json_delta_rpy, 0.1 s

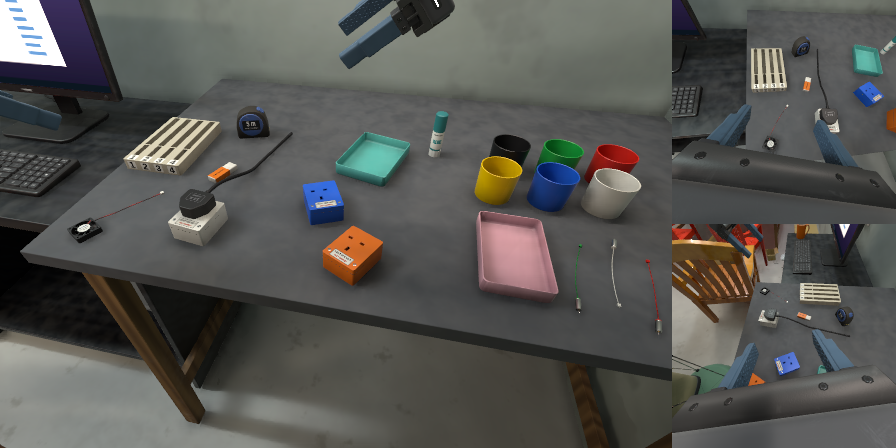R 642 59 293, 0 80 -61, 98 13 17, 76. L 536 470 223, 71 -20 -67, -34 -94 -8, 88. Camera 140 13 432, 74 9 -67, 13 -99 0

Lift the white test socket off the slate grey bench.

{"right": {"position": {"x": -5.1, "y": 3.8, "z": 2.4}, "rotation": {"roll": -1.0, "pitch": -0.1, "yaw": 0.4}}, "left": {"position": {"x": 0.8, "y": -11.3, "z": -4.9}, "rotation": {"roll": -0.2, "pitch": 1.2, "yaw": 0.2}}}
